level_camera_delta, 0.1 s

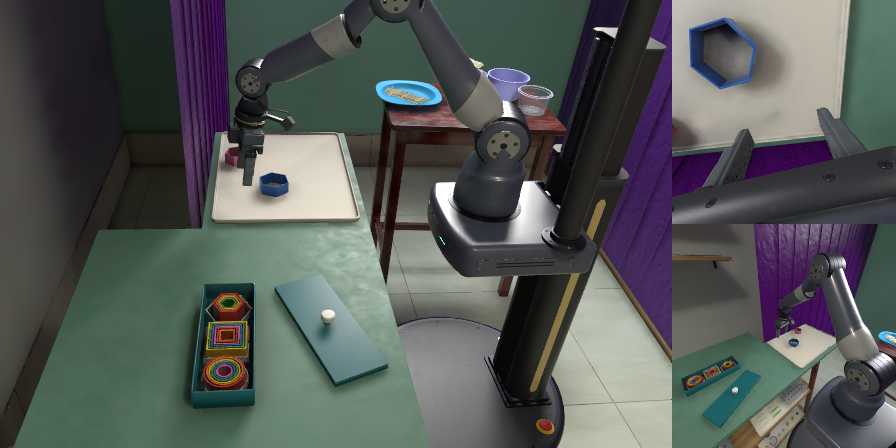R -171 666 1186, -12 99 -3, 28 0 -96, 72. Base. Camera 754, 3 56 83, 100 -6 0

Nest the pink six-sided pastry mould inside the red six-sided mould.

R494500554500496500500 B500500500
